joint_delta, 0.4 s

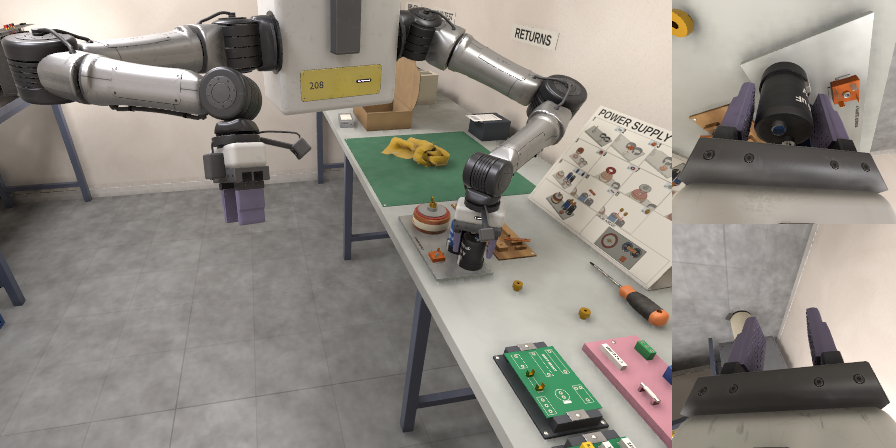R joints 94 68 -97 124 -113 78 -43, 485 -329 1110, 40 -8 -91, 90 24 37, 46. L joints 66 39 -93 107 -113 79 27, 457 157 908, 0 1 -100, -68 -73 0, 58. Torso joints 503. Base. Camera 1048 -411 1429, -79 33 -52, 38 92 0

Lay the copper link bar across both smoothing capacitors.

R500500500501500500501500 L533527525553523539543470 B500500500
